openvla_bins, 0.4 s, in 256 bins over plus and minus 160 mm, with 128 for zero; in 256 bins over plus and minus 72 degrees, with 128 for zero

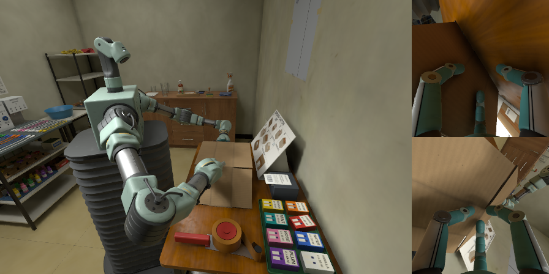R 40 148 887, 14 11 98, 5 -99 11, 26, tips 0 -21 146, 18 10 146, -18 10 147. L 102 117 1149, -11 81 -57, 10 58 81, 66, tips 0 41 147, 36 -20 147, -36 -21 147. Base. Camera 662, -3 -90 -44

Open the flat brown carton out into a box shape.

142 149 115 121 127 126 121 128 109 127 142 137 128 115 137 128 127 127 132 129 138 120 206 128 148 128 146 118 128 110 118 128 128 128 128
